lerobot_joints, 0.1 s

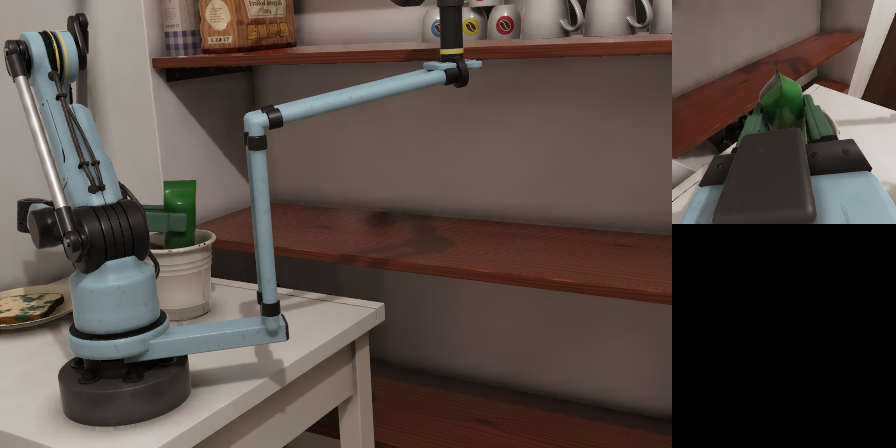R joints -23 33 160 -81 109 91, 312 -87 85, 7 -99 -14, -100 -7 2, 53. Camera -1015 -71 380, 95 -20 -24, -21 -97 -6
{"j1.pos": -22.7, "j2.pos": 33.3, "j3.pos": 160.1, "j4.pos": -81.2, "j5.pos": 108.6, "j6.pos": 91.5, "grip.pos": 56}

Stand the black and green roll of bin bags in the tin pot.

{"j1.pos": -22.6, "j2.pos": 36.4, "j3.pos": 162.6, "j4.pos": -81.0, "j5.pos": 108.6, "j6.pos": 91.5, "grip.pos": 46}
